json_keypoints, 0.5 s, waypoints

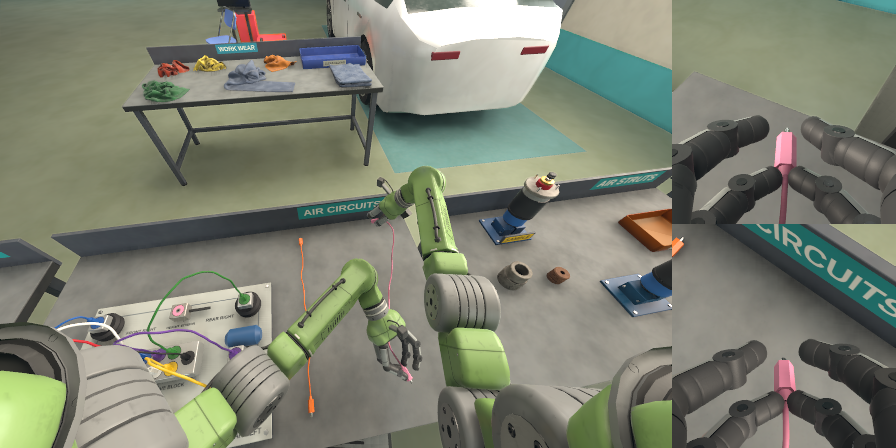R 660 -118 183, 32 36 -88, 76 -65 1, 19, tips 19 -18 147, 18 17 147, -18 9 146, -18 -8 145. L 220 -164 125, -65 -47 -60, -59 81 0, 19, tips 18 18 147, 18 -17 146, -18 -8 146, -18 11 147. Base. Camera 109 2 817, 63 2 -78, 3 -100 0
{"right": {"points": [622.1, -161.6, 287.8, 645.1, -105.2, 182.6, 675.0, -130.7, 182.9], "thumb": [18.5, -17.9, 146.6], "index": [18.4, 17.4, 147.0], "middle": [-18.4, 9.1, 145.9], "ring": [-18.4, -7.7, 145.1]}, "left": {"points": [297.5, -107.7, 196.2, 208.2, -148.4, 124.5, 231.1, -180.1, 124.6], "thumb": [18.4, 17.8, 146.8], "index": [18.4, -17.3, 146.3], "middle": [-18.4, -8.2, 146.1], "ring": [-18.4, 10.7, 147.0]}, "base": [0.0, 0.0, 0.000]}

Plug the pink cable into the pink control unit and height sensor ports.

{"right": {"points": [601.2, -186.9, 422.8, 614.4, -140.5, 311.2, 644.8, -165.6, 311.3], "thumb": [18.5, -18.2, 146.6], "index": [18.4, 17.8, 146.9], "middle": [-18.4, -13.2, 133.8], "ring": [-18.4, 13.7, 133.2]}, "left": {"points": [254.4, -84.3, 325.7, 196.3, -135.3, 231.8, 228.2, -157.1, 231.9], "thumb": [18.4, 17.7, 146.1], "index": [18.4, -17.3, 146.5], "middle": [-17.4, 1.8, 141.7], "ring": [-20.4, -0.3, 142.0]}, "base": [0.0, 0.1, 0.000]}
